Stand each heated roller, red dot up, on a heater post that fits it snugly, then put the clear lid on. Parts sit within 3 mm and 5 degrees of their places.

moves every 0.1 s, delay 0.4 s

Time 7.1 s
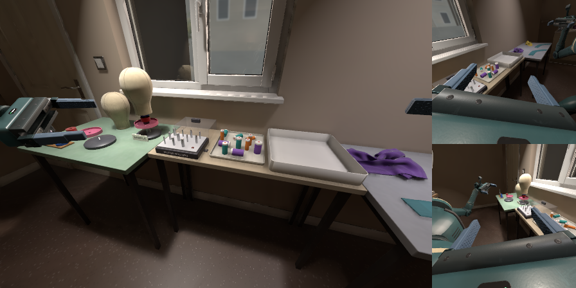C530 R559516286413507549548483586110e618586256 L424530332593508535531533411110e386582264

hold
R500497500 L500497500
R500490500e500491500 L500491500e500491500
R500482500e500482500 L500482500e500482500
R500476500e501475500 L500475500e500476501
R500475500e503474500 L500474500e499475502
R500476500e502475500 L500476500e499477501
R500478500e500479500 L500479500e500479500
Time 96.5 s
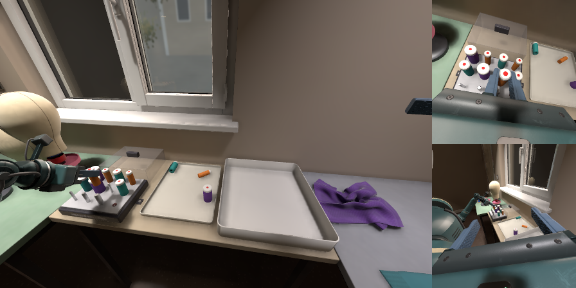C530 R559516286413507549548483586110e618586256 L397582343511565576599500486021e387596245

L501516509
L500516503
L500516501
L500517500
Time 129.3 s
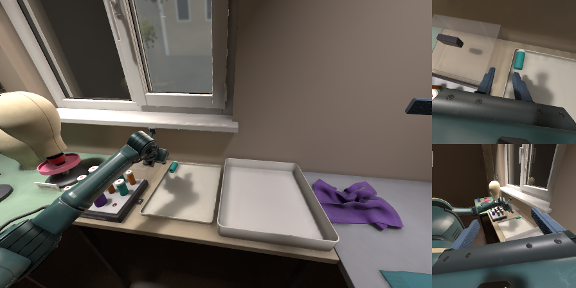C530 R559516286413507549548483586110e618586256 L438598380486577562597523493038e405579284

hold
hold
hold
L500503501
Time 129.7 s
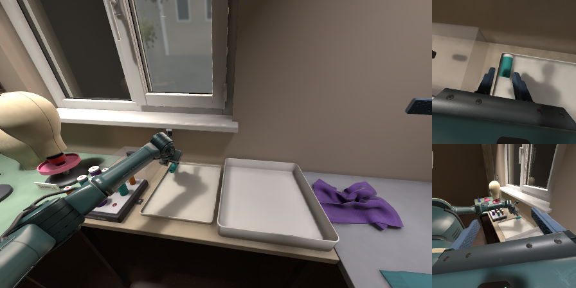C530 R559516286413507549548483586110e618586256 L446605388485579559596526489038e414572292

L499506503
L499514506502501500500
L499522510503501500500
L498527511503501500500e505505500
L498525511503501500500e504501501
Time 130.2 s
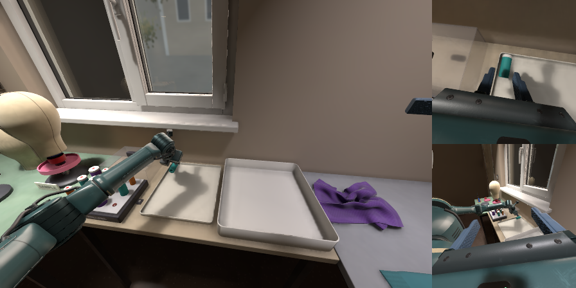C530 R559516286413507549548483586110e618586256 L446606389486579559596526489038e415572293

L498517507e503500502
L500509504
L500504502
hold
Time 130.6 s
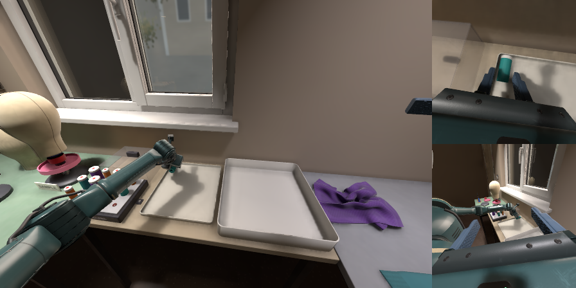C530 R559516286413507549548483586110e618586256 L446614392486577562596526488038e417574293

hold
L500500499500500500462
hold
L500500500
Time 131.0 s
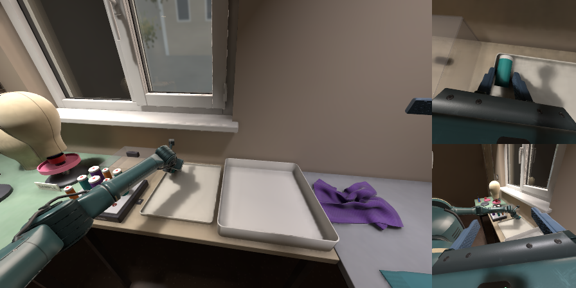C530 R559516286413507549548483586110e618586256 L445619394487576563596526488038e418574293

hold
hold
hold
L500497497500501500500
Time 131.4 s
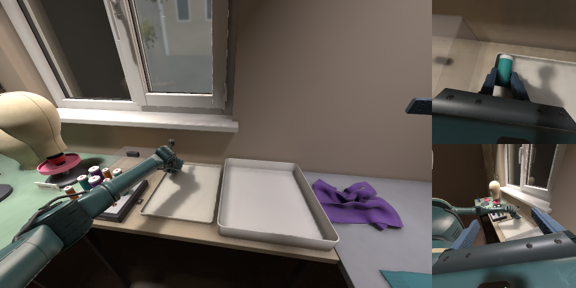C530 R559516286413507549548483586110e618586256 L445619394487576563596526488029e418575293

L501494492500503500500
L502488480500507500500
L503485469500511500500
L503488460500514500500
L504496456500516500500
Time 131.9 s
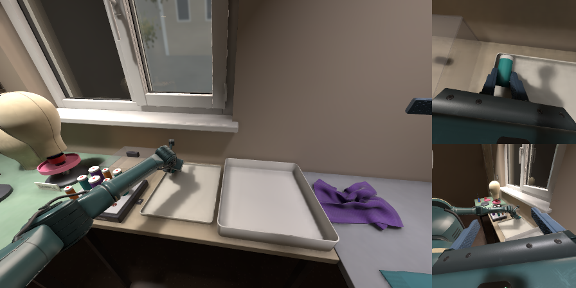C530 R559516286413507549548483586110e618586256 L446618394487576563596526488028e417575293

L504503456500515500500
L503507461500513500500
L503507473500510500500
L502506486500506500500
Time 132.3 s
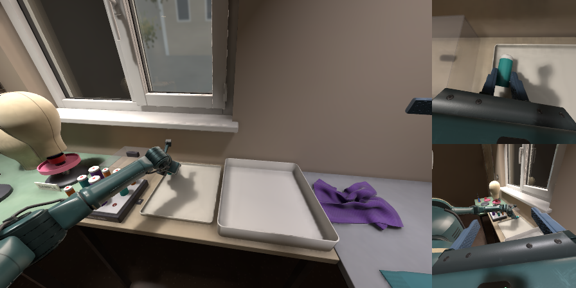C530 R559516286413507549548483586110e618586256 L447613382496576565593526475028e405576286

L501507495
L500510498
L499510500
L500508500
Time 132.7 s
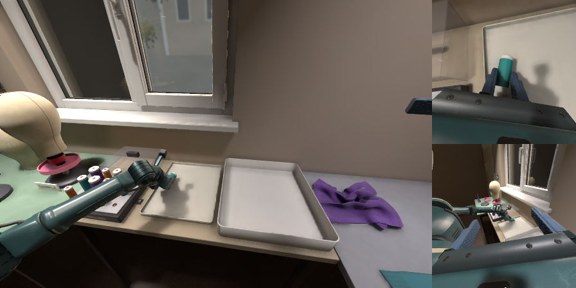C530 R559516286413507549548483586110e618586256 L448615367508576565587527458028e393578276

L501504500
L501504500
hold
hold
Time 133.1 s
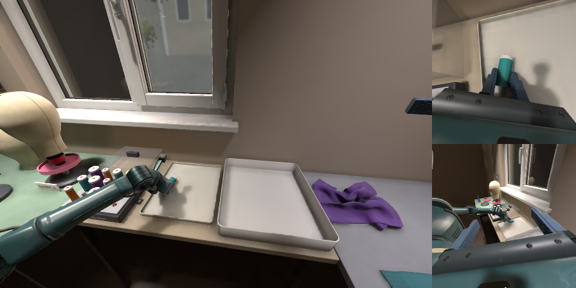C530 R559516286413507549548483586110e618586256 L448619365509576564586527456028e392579274

L501502500499500499511
L501501500
hold
hold
hold
